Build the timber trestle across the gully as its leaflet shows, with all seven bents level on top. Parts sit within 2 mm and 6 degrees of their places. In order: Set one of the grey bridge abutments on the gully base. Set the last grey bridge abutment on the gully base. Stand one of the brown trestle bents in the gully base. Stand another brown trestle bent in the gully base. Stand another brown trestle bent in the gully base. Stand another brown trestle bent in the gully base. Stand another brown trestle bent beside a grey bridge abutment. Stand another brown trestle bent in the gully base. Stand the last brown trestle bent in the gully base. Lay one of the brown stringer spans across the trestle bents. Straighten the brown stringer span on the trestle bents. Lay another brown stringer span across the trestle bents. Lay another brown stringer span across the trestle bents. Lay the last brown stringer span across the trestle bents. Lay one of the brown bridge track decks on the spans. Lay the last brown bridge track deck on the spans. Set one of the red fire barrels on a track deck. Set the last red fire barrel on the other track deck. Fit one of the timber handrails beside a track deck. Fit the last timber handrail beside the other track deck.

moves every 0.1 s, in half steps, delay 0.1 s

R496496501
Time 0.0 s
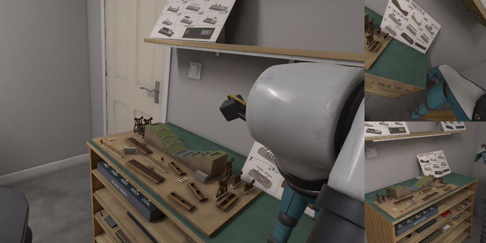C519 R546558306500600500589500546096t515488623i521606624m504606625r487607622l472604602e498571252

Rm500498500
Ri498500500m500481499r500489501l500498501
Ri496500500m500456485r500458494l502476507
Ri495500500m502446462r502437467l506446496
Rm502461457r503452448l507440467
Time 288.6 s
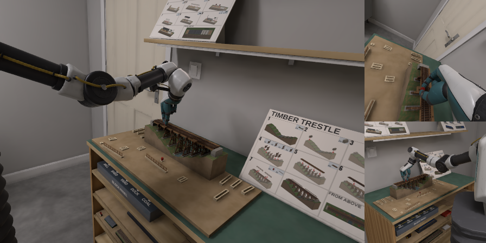C519 R490578476500600501463500593000t515536624i516557625m507545562r490543556l478542551e440534404

hold
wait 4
R495498497
R495500497
R495502497502498498500
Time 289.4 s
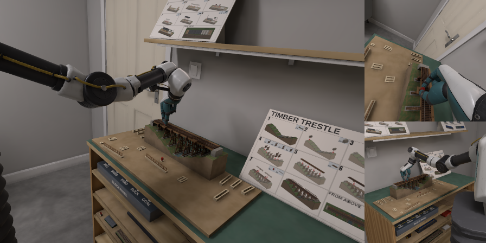C519 R489579476500600500463500593000t515536624i516557625m507545562r490543556l478542551e440534403

R496504499
R496504499
R496502499
R496500499
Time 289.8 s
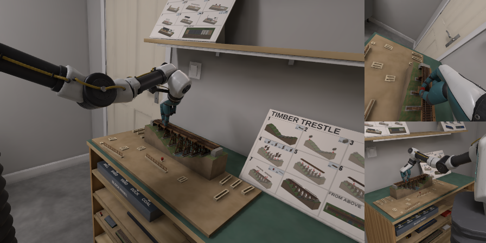C519 R489580476501600501463499593000t515536624i516557625m507545562r490543556l478542551e440535403

R495500497
hold
R495498497
hold
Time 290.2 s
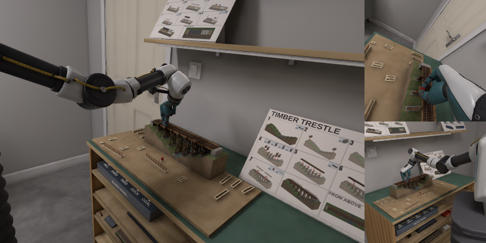C519 R489581476501600501463499593000t515536624i516557625m507545562r490543556l478542551e440535403

hold
hold
Rt501506498i500495498
R498494498t501500500i500499500
Rt500498500i500502500
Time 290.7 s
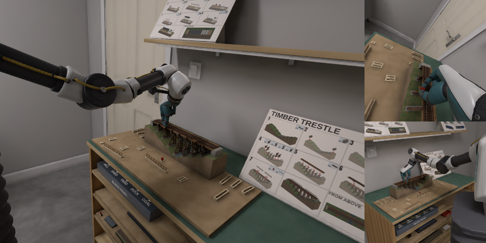C519 R489581476501600501463499593000t515536624i516557625m507545562r490543556l478542551e440535403

R495492497t500496500i500504500
R495492497t500495500i500506500m500500502r500499502l500499501
R495490497i499505500m500499507r501497503l501498505
R498476498m500499505r500498506l500499504
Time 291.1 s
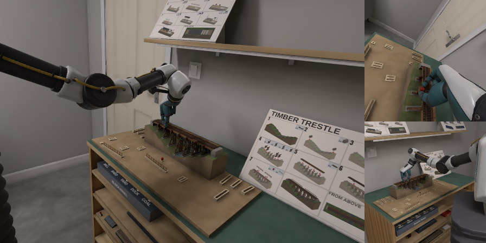C519 R489580476501600501463499593008t515531624i516563625m507545564r490542557l478541551e440535403

R497462496500502500500t499497500i499503500m499499507r500499504l500499503
R497460494500508500500m499500505l500499504
R496468490500516500500m500500505r500500502l501499504
R496478487500526500500t500499500r500500502
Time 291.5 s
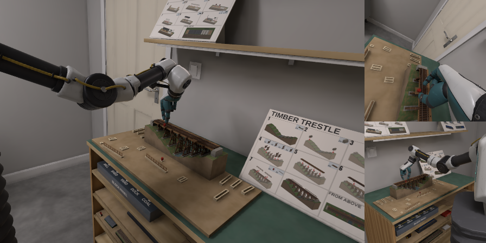C519 R489575476501600501465499594012t515528624i515567626m506543572r490540562l478539557e441535402

R497484482500534500500r500500502
R495492481500540500500r500500502
R497494480500542500500r500500502l500500501
R497498480500542500500r500500502
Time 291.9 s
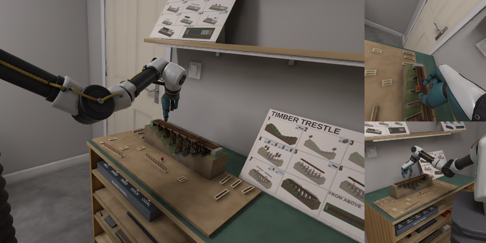C519 R489573473501600501488500599013t515528624i515567626m507543574r490540565l479539559e441542393

R497500480500542500500
R499502480500542500500
R497502480500544500500
R497504482500544500500
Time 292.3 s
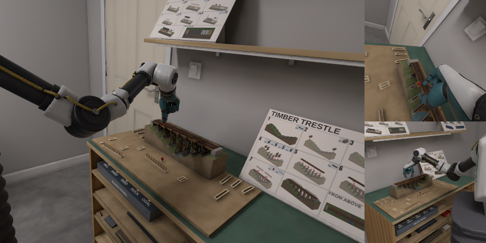C519 R489573469501600500517500599013t515528624i515567626m507543574r490540566l478539560e441548385

R497506482500542500500
R497506482500542500500
R499506480500542500500
R499508480500542500500
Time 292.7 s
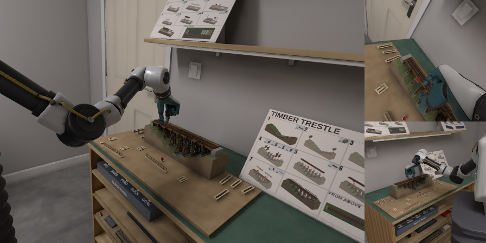C519 R489575466501600500544500590013t515528624i515567626m507543574r490540566l478539560e439553381

R499508480500542500500
R497510480500542500500
R497508482500542500500
R497510482500542500500
